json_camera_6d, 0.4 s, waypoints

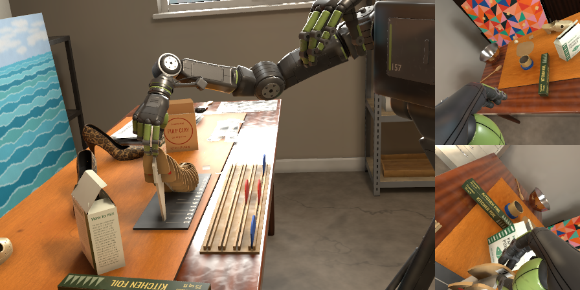R -162 12 1297, -11 96 27, -20 24 -95, 13, tips 15 33 123, 24 61 126, 7 61 125, -10 41 62, -22 40 55. L 204 -160 895, 8 95 31, 92 -19 34, 96, tips 15 12 123, 21 -106 124, 4 -106 125, -13 -107 122, -28 -104 102. Base. Camera 625, -8 -95 -31
{"right": {"position": [-0.162, 0.012, 1.297], "rotation": [0.974, 0.159, -0.162, -0.198, 0.244, -0.949], "gripper": 0.013, "thumb": [0.015, 0.033, 0.123], "index": [0.024, 0.061, 0.126], "middle": [0.007, 0.061, 0.125], "ring": [-0.010, 0.041, 0.062], "little": [-0.022, 0.040, 0.055]}, "left": {"position": [0.204, -0.160, 0.895], "rotation": [-0.382, -0.258, 0.887, 0.920, -0.192, 0.340], "gripper": 0.096, "thumb": [0.015, 0.012, 0.123], "index": [0.021, -0.106, 0.124], "middle": [0.004, -0.106, 0.125], "ring": [-0.013, -0.107, 0.122], "little": [-0.028, -0.104, 0.102]}, "base": [0.000, 0.000, 0.000]}

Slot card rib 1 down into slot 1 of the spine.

{"right": {"position": [-0.162, -0.017, 1.299], "rotation": [0.983, 0.161, -0.090, -0.136, 0.308, -0.942], "gripper": 0.013, "thumb": [0.015, 0.033, 0.124], "index": [0.024, 0.061, 0.126], "middle": [0.007, 0.061, 0.125], "ring": [-0.010, 0.040, 0.066], "little": [-0.021, 0.039, 0.060]}, "left": {"position": [0.204, -0.160, 0.895], "rotation": [-0.382, -0.258, 0.888, 0.920, -0.193, 0.340], "gripper": 0.096, "thumb": [0.015, 0.012, 0.123], "index": [0.021, -0.106, 0.124], "middle": [0.004, -0.106, 0.125], "ring": [-0.013, -0.107, 0.122], "little": [-0.028, -0.104, 0.102]}, "base": [0.000, 0.000, 0.000]}
